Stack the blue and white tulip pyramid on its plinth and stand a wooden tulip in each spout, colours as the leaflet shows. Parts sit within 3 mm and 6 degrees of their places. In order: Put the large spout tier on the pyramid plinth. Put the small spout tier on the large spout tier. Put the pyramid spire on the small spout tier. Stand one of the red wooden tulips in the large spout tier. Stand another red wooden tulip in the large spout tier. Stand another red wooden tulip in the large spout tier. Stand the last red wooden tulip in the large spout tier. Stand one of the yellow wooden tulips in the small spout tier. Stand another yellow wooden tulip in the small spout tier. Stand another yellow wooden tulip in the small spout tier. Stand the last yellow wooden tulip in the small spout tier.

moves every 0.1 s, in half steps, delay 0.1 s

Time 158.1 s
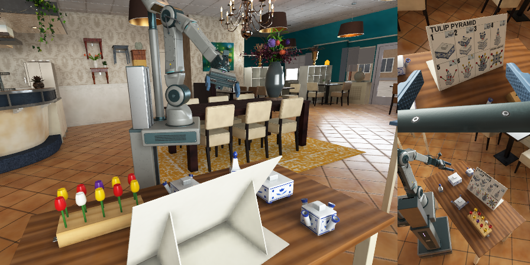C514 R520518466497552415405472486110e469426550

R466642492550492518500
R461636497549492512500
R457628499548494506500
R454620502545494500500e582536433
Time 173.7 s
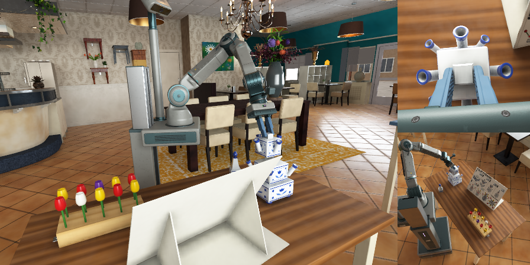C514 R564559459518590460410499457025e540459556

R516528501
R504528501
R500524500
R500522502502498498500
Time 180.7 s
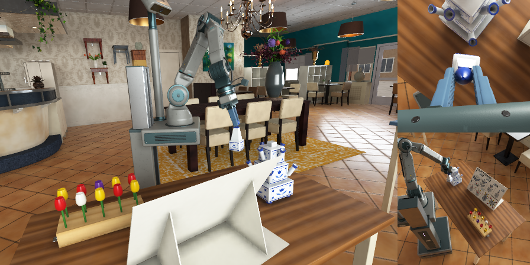C514 R536548475530595488461501408023e512436549

R540430451498538500500e542524531
R556434458498536498500e550530530
R573446463500536498500e559540524
R586460469500536498500
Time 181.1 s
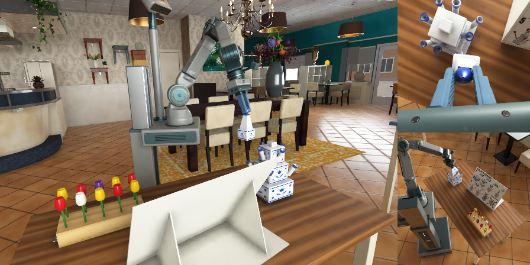C514 R545534465526595480437501422023e520441556

R588486479500532500500
R581508488500524500500
R560516494500516498500
R536512498498510498500
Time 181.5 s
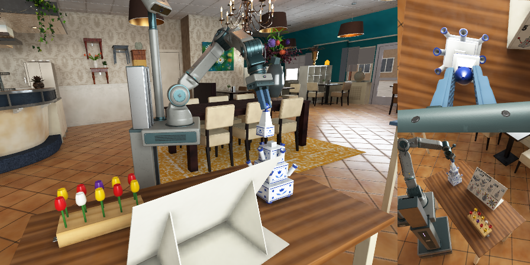C514 R563532461521595476423501437023e533452558

R514504502
R504500501
hold
hold
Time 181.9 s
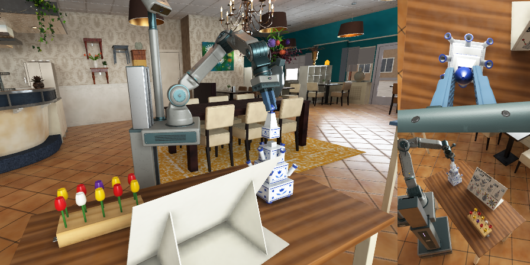C514 R566533461520594474421501439023e536455559

R503508493
R508518488
R509526490
R503530495
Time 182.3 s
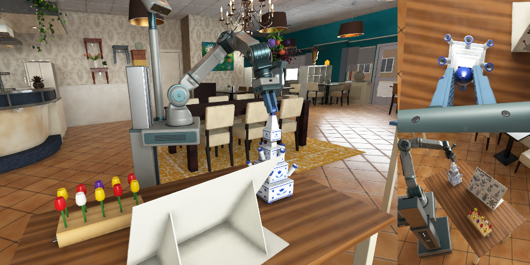C514 R567536459520595474421501439023e538456558

R500526500
R498522500
R498512500
hold
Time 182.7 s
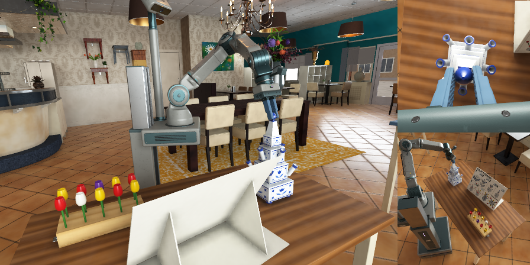C514 R568541459520594474421501439023e539458556

hold
hold
R500500500500500500517
hold
hold
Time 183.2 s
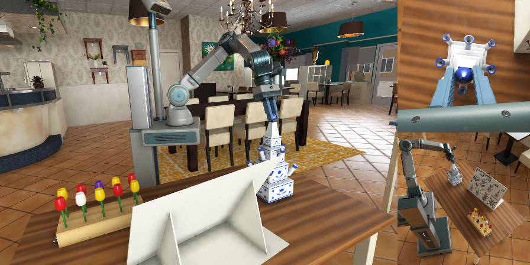C514 R567541459520594474421501439025e539458556

hold
R498498502
R492488512
R479478520
R446474515500506498500
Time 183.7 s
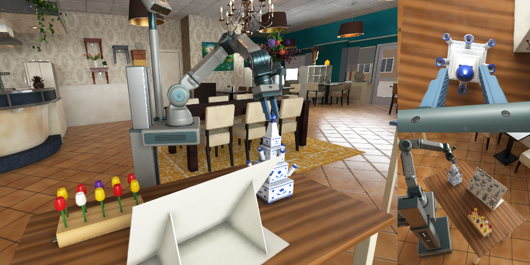C514 R567540460520594474421501439040e539457557

R413482503500510498503
R394494484500514500500e474474490
R391506468500514500500e483482472
R394514459498516500500
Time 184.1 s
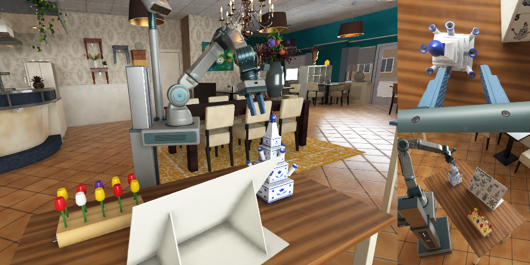C514 R551537461520594473417501444043e532450559

R393518457498518500500
R393518455498518500500
R395520455498518500500
R397522453498520500500
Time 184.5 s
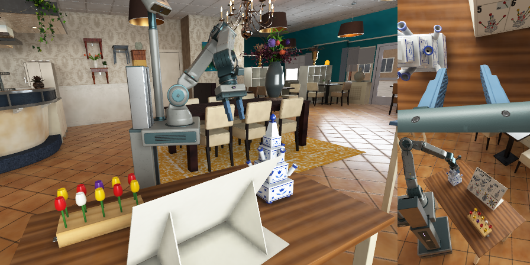C514 R529540452517594469411501455043e529447549

R395522453498520500500
R397522453498520500500e490508429
R396522451496522501500e492514426
R398524450496522501500e489518423
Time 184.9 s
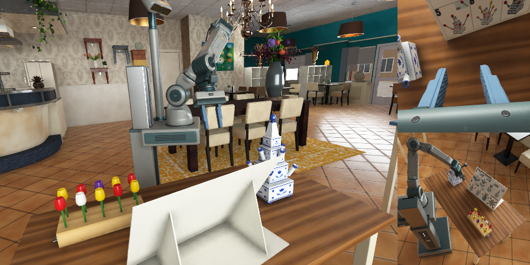C514 R507545442512593466405501468043e526447534

R397524453498522500500e484520420
R397524453498522500500
R397526453498522500500
R397526453500522500500
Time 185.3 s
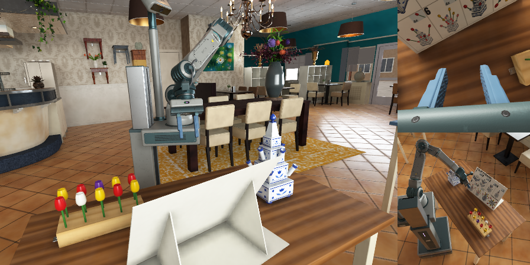C514 R485550431506593463401500484043e522452517

R397524455500524500500
R397524455500524500500e470540422
R397524457500522500500e467544423
R395526457500520502500
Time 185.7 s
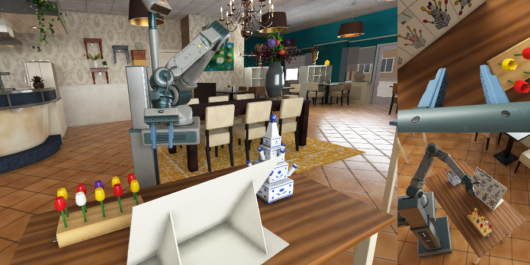C514 R464555421500593463400500501043e516459499

R395526457498522500500
R396526459498522500500
R396526459498520500500
R396526461500520500500
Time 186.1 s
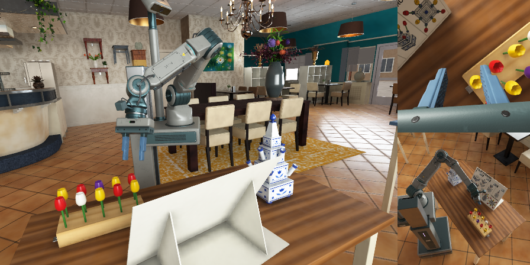C514 R442561412494593463401500516043e506468484

R395526465500520500500
R393526469498518502500e434554448
R392528474498516502500
R393530478500516500500
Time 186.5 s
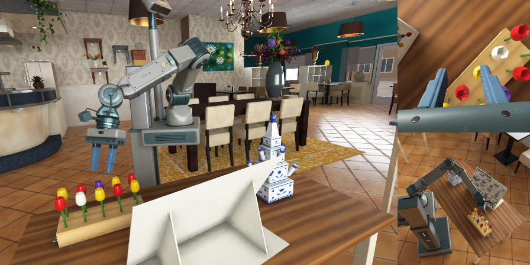C514 R419567404489593464405500530043e492479471

R393530482500516500500
R403532478498514500500
R421534475498510500500
R447528477500508500500
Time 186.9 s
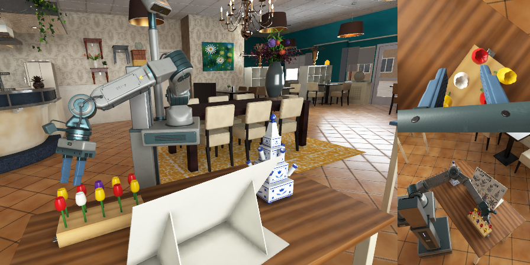C514 R397573399485593466409500541043e476490464

R472520480
R490510488498502502500
hold
hold
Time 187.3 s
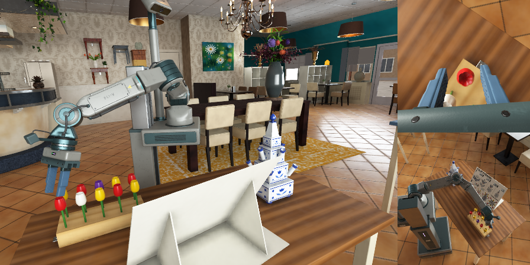C514 R389578395483593467410500544043e468496461

hold
hold
R502512500
R502528498
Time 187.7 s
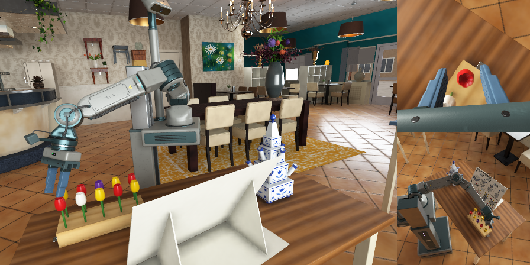C514 R389578395483593466410500544043e468496461

R500550498
R498562498
R500566500
R500562500
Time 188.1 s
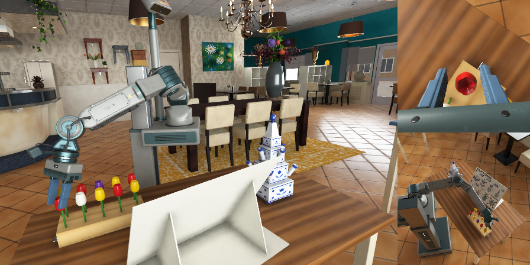C514 R389589394483593466410500544043e467501460

R500546500
R500530502
R500514502
hold
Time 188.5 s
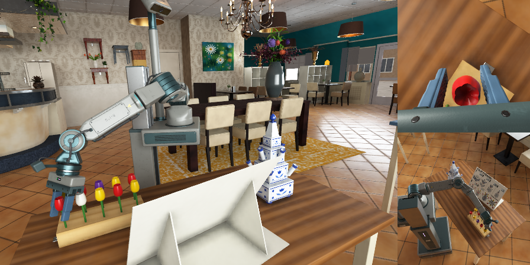C514 R389598394483593466410500544043e466507459

R500500500
R502500500500500498478
hold
hold
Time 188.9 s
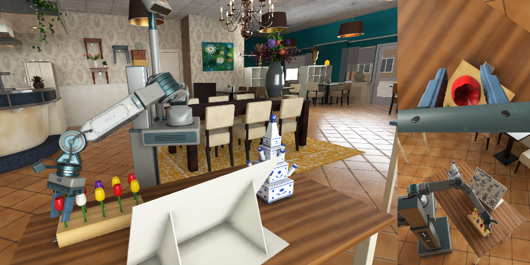C514 R389598394484593466410500544030e465507459

R500498500
hold
R500500500500500500492
R500500500
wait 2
R500480500
R500460500
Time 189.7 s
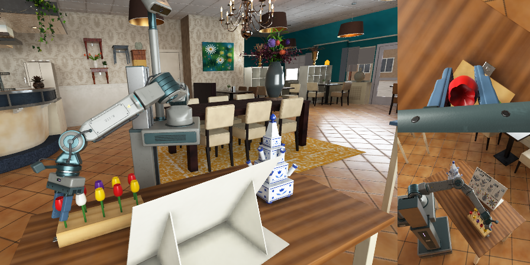C514 R389598394484593466410500544027e465507459

R500438500
R500424500500498500500
R504406501500494500500
R510394500500490502500
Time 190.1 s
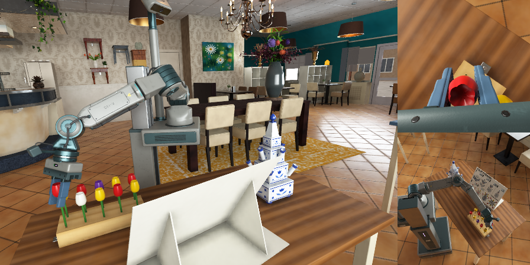C514 R390584394484593466410500543027e467501460

R524390500500488500500e525444516
R536392500500488500500e532444519
R553400499500488500500
R565406499502486500500
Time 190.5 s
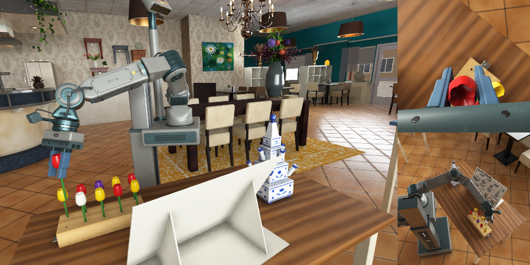C514 R395561394486592464406500535027e472488464

R581420498502484500500
R591432499500484500500
R601446499500484500500
R608456500500482500500
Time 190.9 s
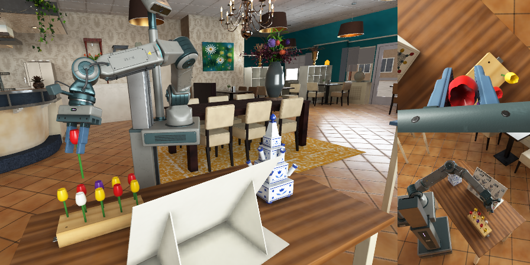C514 R413545394491592463403500525027e483476471

R611468497502482500500
R613476497502482500500
R615484499500482500500
R615490499500480500500
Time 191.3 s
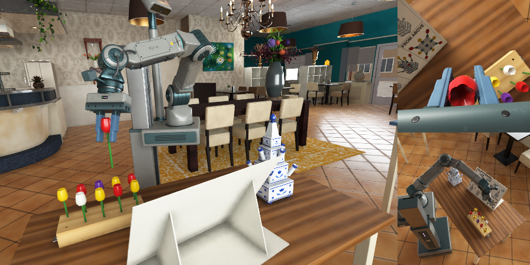C514 R437539394496593462401500511027e496469478

R616496501500480500500e558492533
R615500499500480500500
R617506498500480500500
R618508500500480498500
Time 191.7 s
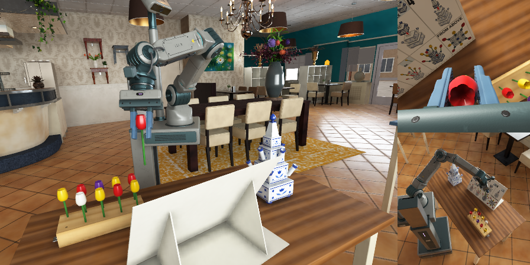C514 R461538394501592462400499497027e509467486

R618512500500480498500
R616512503500478500500
R616514505502478500500
R615514509502480500500
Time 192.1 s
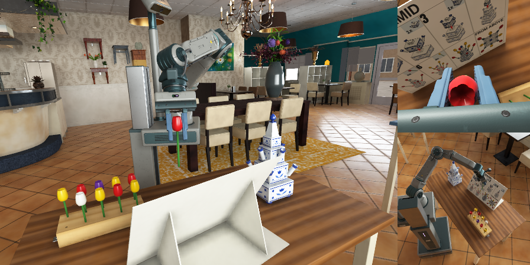C514 R486541395507592463402500482027e518467493

R613514511502480502500
R614516515505478503500e543518527
R615518519507480505500
R613518521509480507500
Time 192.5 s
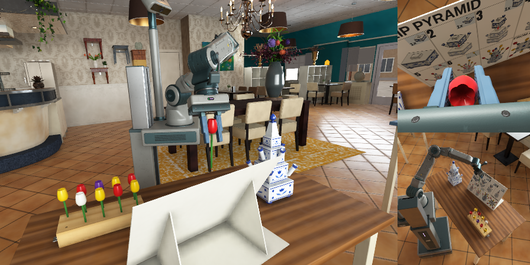C514 R510544397511594467406499467027e526469499

R610518526510480509500
R609518530512482510500
R607520534512482512500
R606520537513482514500
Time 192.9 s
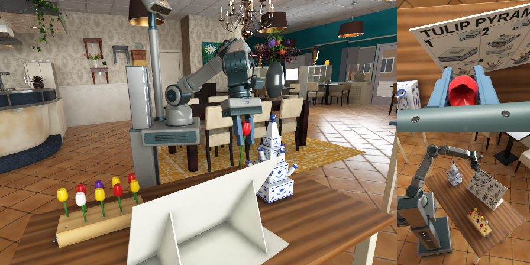C514 R533548403508597475411496454027e534474503

R604522539513482514500
R603522543513482514500
R599524546511484516500
R598522550511484516500
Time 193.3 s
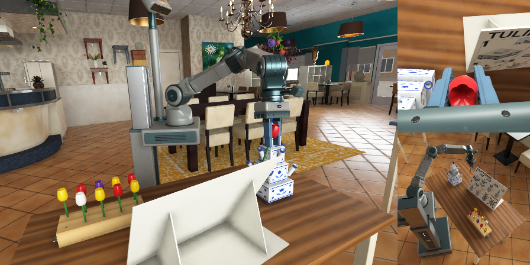C514 R555552412500599484419491442027e542482507

R597524555511484516500
R595524557509484515500
R591526560508486513500
R592524561506486513500
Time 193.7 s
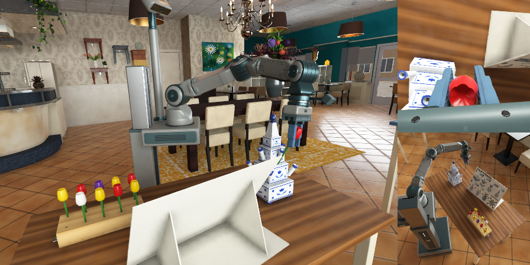C514 R575557424489599491428486433027e547491510

R588526564506486511500
R586526566506488509500
R580524565503490508500
R569522559503490504500
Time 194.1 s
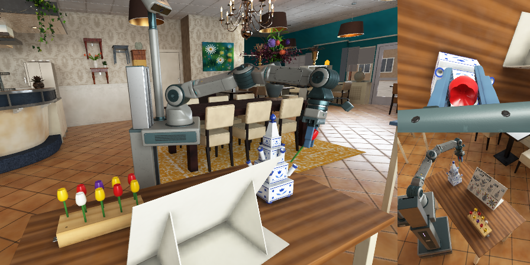C514 R594563438482598493436483425027e551500512

R550518544502492502500
R531510527500496500500
R514504512
hold
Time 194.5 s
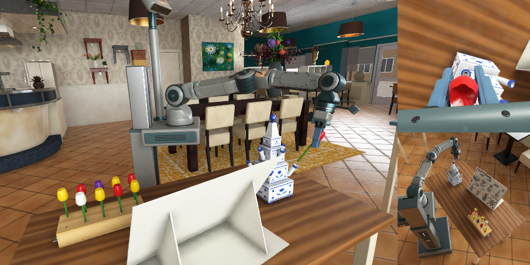C514 R603566446481598493439482423027e553506513

hold
hold
R494508501500500498500
R486518502
R483526505500500498500
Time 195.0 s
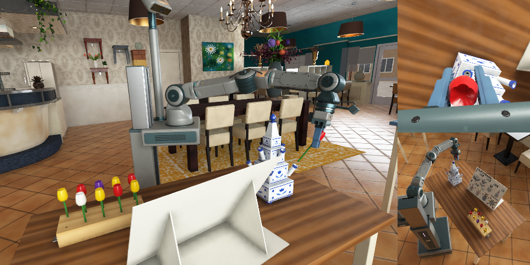C514 R603566446481598493439483423027e554505514

R483530505
R481534505
R479538508
R483532507
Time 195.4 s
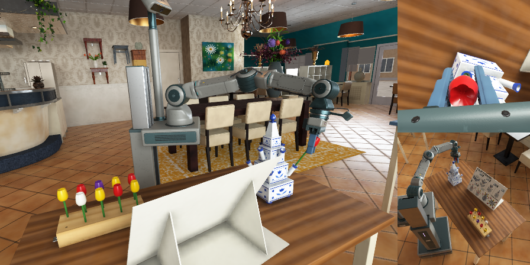C514 R599573447482598493439483423027e556504520

R487524506
R492512503
hold
hold
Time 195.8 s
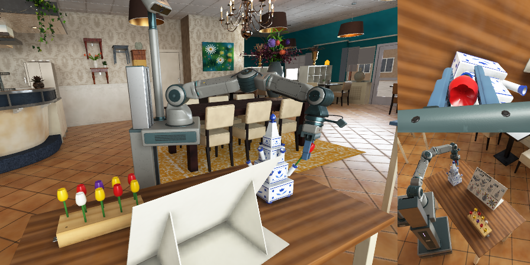C514 R596578448482598493439483423027e557505523

R500500500500500500526
hold
hold
hold
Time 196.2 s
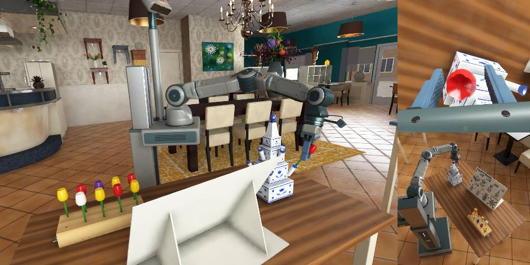C514 R596578448482598493439483423053e557505523

R500496502
R497484507
R488466512
R471440509498506498500
R453426498497514494488
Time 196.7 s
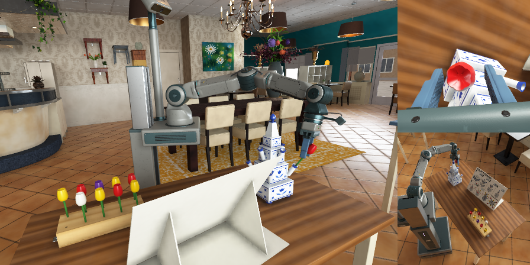C514 R595575450482598493439483423053e557502526

R434432473496518490500
R424448448496520487500
R418466437493522485500
R412476438491524481500
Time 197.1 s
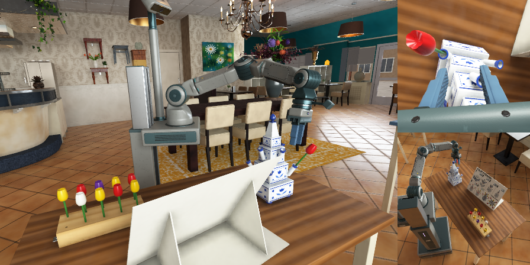C514 R583562445488599492429486431041e554489528

R406486451486524480500
R398492461484526480500e483460505
R396498471484526480500
R394500475485528482500
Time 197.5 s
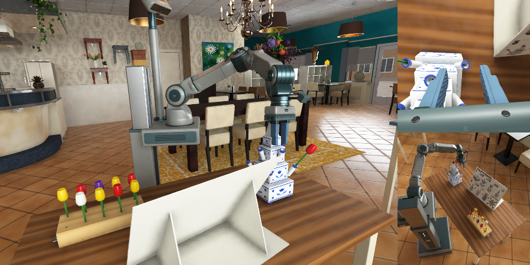C514 R563558433500599484416491446041e550480527

R391500480483528485500
R390502484484528487500
R389506491486530488500
R387508493490532491500e481480485
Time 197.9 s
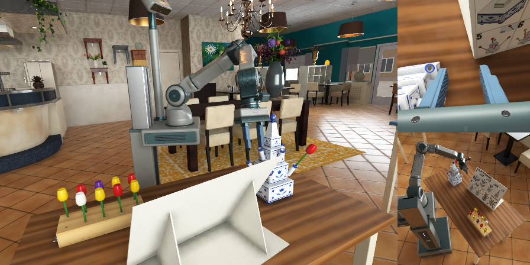C514 R540559429508596472406497465041e545471527

R388508495493532495500
R388508497496532499500
R386510499498532500500
R385512501500532500500
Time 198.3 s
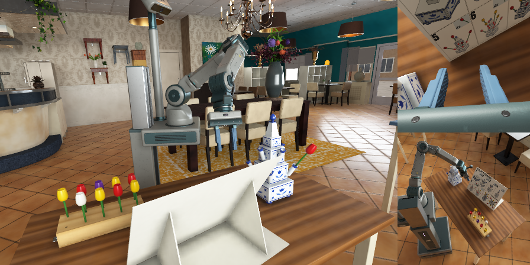C514 R516561428505594465401500488041e540467522

R385512501500532500500e485506460
R385512503500530502500
R387512503500530502500
R385512503500530500500
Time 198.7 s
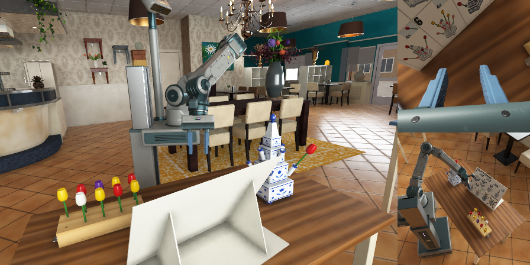C514 R492563428496594465401500511041e536468514

R385514503500530500500
R387514505500528500500e468516443
R387516505500526502500e466520441
R388518507500526502500e459520440
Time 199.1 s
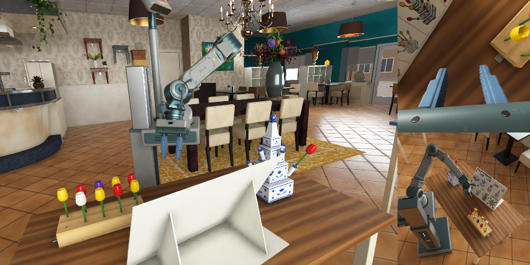C514 R468566428489594467405500532041e529469502

R388520507500524500500e451520437
R390524509500522500500
R403532513500520500500
R421540513500516500500
